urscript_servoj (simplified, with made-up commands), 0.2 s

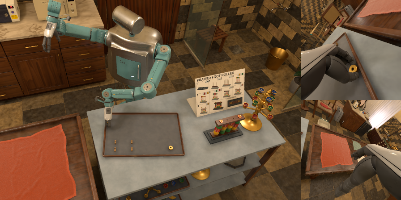R joints 123 58 -54 93 84 -115 31, 445 -363 1315, 0 0 -100, 100 0 0, 96, tips 15 -12 123, 21 106 124, 4 106 125. L joints 80 6 -99 82 38 -90 112, 533 19 825, 0 0 -100, -88 -48 0, 20, tips 15 -29 124, 24 -63 126, 6 -65 125. Torso joints 289. Base. Camera 1449 569 2281, -64 -18 -75, -35 94 7
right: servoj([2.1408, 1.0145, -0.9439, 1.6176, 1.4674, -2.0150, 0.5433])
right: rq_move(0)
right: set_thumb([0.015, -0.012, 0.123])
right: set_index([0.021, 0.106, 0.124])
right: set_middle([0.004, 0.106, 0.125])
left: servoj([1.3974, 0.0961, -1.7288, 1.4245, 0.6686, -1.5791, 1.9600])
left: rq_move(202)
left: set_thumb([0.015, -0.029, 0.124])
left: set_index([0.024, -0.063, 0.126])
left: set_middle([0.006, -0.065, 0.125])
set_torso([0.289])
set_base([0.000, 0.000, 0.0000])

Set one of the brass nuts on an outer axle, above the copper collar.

left: servoj([1.4063, 0.1002, -1.7206, 1.4377, 0.6755, -1.5915, 1.9571])
left: rq_move(242)
left: set_thumb([0.018, -0.053, 0.116])
left: set_index([0.022, -0.050, 0.121])
left: set_middle([0.005, -0.054, 0.120])
